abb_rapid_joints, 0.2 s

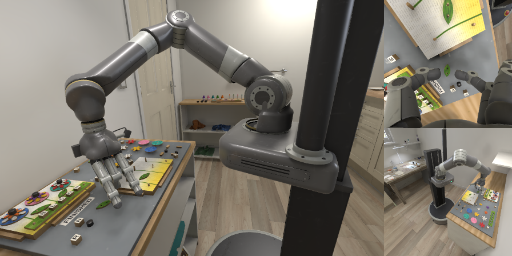R joints 5 52 64 107 -71 70 -107, 436 351 74, -5 0 -100, -98 18 5, 29, tips 0 -28 158, 30 122 159, 0 25 160, -30 124 157. Torso joints 725. Base. Camera -38 593 401, 52 -79 -32, -84 -54 -5
MoveAbsJ [4.7,51.9,63.6,107.3,-71.4,69.6,-107.3], vmax, fine, tool0;
g_MoveTo 29.0;
Set_thumb [0.0,-27.6,158.1];
Set_index [30.3,122.3,159.2];
Set_middle [0.0,24.7,160.0];
Set_ring [-30.3,124.3,157.1];
Set_torso [725.1];
Set_base [0.0,0.0,0.0];

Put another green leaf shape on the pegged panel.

MoveAbsJ [0.5,54.6,61.3,103.7,-72.2,69.0,-105.3], vmax, fine, tool0;
g_MoveTo 29.2;
Set_thumb [0.0,-26.8,157.4];
Set_index [30.3,125.8,155.8];
Set_middle [0.0,24.4,160.0];
Set_ring [-30.3,124.0,157.3];
